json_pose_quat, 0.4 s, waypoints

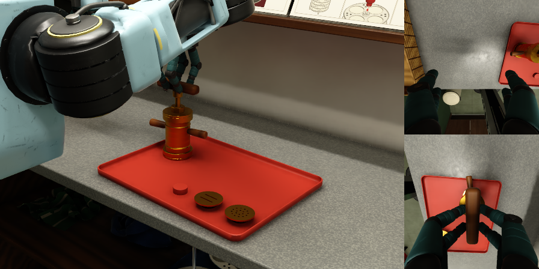R 525 23 174, 1 0 -100, 100 2 1, 16, tips 19 -14 130, 19 18 130, -19 18 130, -19 -15 130. L 487 250 235, 0 0 -100, 0 -100 0, 112, tips 19 66 131, 19 -66 131, -19 -66 131, -19 66 131. Camera -294 -685 502, 73 57 -38, 62 -79 2
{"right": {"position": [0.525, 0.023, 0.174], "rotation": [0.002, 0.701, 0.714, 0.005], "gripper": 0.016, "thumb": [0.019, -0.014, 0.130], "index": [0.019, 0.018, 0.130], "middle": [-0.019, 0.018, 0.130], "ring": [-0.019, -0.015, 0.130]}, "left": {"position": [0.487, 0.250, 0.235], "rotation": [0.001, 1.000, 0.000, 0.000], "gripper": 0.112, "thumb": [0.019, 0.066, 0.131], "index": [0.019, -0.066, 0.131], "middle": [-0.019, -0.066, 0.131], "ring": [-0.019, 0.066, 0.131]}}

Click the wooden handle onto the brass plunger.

{"right": {"rotation": [0.002, 0.701, 0.714, 0.004], "gripper": 0.017, "thumb": [0.019, -0.016, 0.130], "index": [0.019, 0.021, 0.131], "middle": [-0.019, 0.020, 0.130], "ring": [-0.019, -0.017, 0.130]}, "left": {"position": [0.489, 0.250, 0.234], "rotation": [0.001, 1.000, 0.001, -0.001]}}
